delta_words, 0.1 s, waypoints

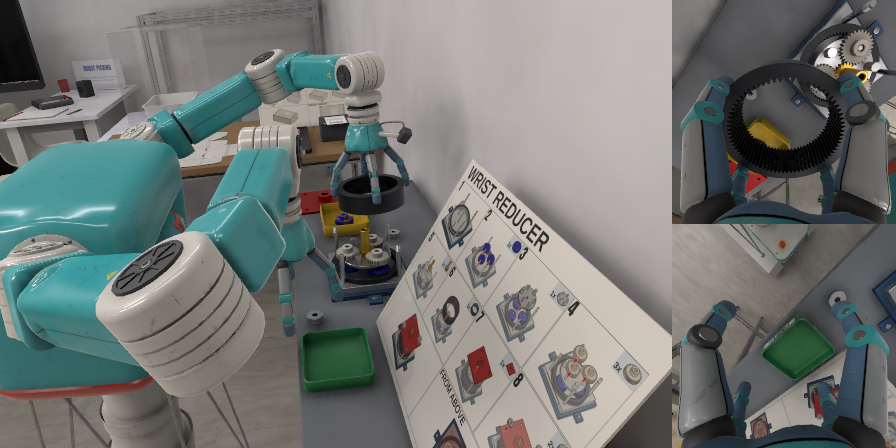R -96 400 603, -1 100 1, 100 1 8, 121, tips 0 -67 123, 67 0 123, 0 67 123, -67 0 124. L 39 368 928, 4 100 -4, 10 -4 -99, 126, tips 0 72 123, 69 0 123, 0 -67 124, -70 0 123. Base. Camera 510, -3 43 90, 100 8 0

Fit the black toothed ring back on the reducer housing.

R right 0 close 1t500500500i500500500m500499500r500500500 L left 17 up 6 near 85 tipnear 2 tipright 2 close 15t500462504i436499494m500562493r566499493 B500500500
